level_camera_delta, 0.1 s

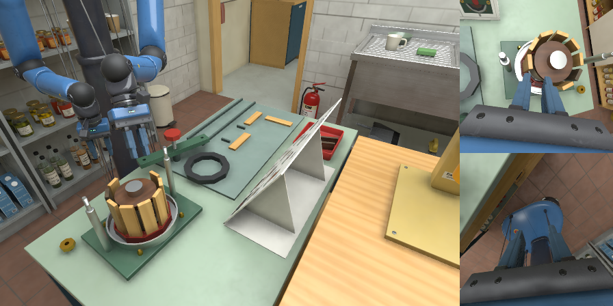R -459 566 766, 0 100 0, -94 0 -35, 42. L -244 424 572, 22 85 -48, -77 -15 -62, 22. Base. Camera 1420, -1 60 80, 100 1 0

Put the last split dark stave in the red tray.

R500500500 L467505448501520491500 B500500500
